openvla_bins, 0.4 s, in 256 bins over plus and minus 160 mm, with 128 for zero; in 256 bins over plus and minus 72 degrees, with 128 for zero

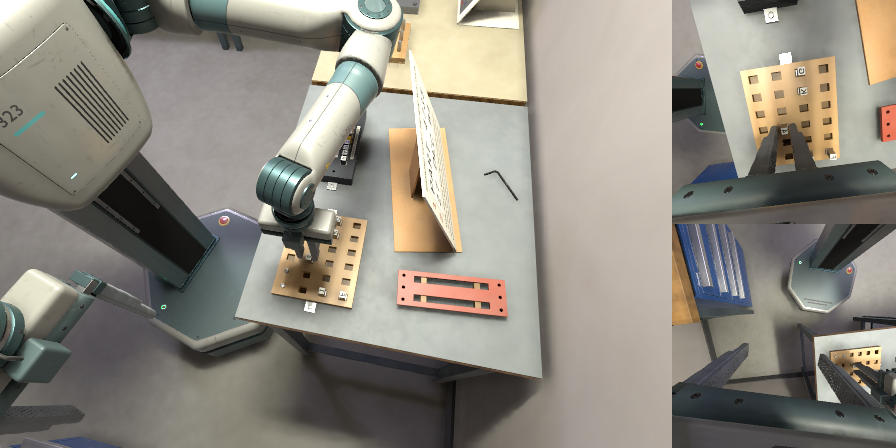R -295 175 452, 5 45 89, 44 -81 38, 128. L -60 61 743, 5 45 89, 98 15 -13, 22. Base. Camera 1540, -5 -45 -89

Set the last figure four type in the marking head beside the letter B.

128 128 128 128 128 128 255 129 132 136 128 128 128 44 128 128 128
